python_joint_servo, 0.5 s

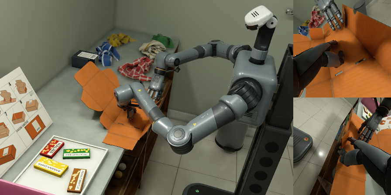R joints 44 66 -52 119 85 -65 -25, 485 -139 826, -3 -18 -98, 14 97 -18, 59, tips 35 74 99, 34 147 91, 6 153 101, -22 144 97. L joints 40 44 -39 97 77 -77 -41, 567 125 802, 1 13 -99, -9 99 13, 56, tips 35 -77 99, 33 -143 96, 6 -156 98, -22 -144 97. Torso joints 584. Base. Camera 193 1368 1723, 20 -84 -51, -95 -29 11
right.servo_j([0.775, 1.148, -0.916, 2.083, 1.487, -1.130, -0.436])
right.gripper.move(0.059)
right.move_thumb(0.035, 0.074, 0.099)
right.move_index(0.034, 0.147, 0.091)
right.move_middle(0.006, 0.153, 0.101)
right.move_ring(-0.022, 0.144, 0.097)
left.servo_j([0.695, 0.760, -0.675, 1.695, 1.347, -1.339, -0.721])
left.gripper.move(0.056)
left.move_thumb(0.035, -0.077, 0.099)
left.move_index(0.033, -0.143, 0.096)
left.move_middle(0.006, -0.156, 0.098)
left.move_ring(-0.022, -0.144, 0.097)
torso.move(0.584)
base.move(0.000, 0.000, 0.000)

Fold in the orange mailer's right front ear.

right.servo_j([0.778, 1.144, -0.917, 2.075, 1.490, -1.133, -0.442])
right.gripper.move(0.054)
right.move_thumb(0.036, 0.074, 0.099)
right.move_index(0.033, 0.140, 0.100)
left.servo_j([0.723, 0.743, -0.721, 1.667, 1.312, -1.370, -0.696])
left.gripper.move(0.041)
left.move_index(0.034, -0.143, 0.096)
left.move_middle(0.006, -0.142, 0.113)
